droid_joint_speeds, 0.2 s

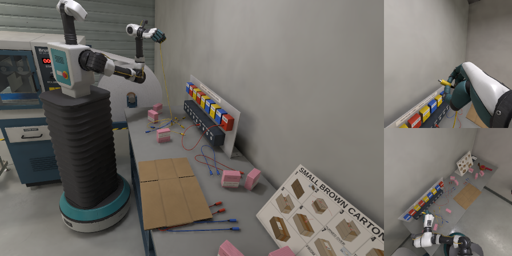R joints 62 4 116 -79 -99 39, 352 -419 599, 45 -69 -57, -40 -73 56, 0, tips 19 37 105, 19 57 107, 7 43 65, -9 41 58, -20 38 54. Torso joints 435. Base. Camera -839 -1268 764, 79 39 -47, 49 -87 9

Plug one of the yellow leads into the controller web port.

[0.11, -0.37, 0.11, -0.52, -0.06, -0.10, 1.00, 0.000, 0.000, 0.000, 0.000, 0.000, 0.000, 0.000, 0.000, 0.000, 0.000, 0.000, 0.000, 0.000, 0.000, 0.000, 0.000, 0.000, 0.000, 0.00]
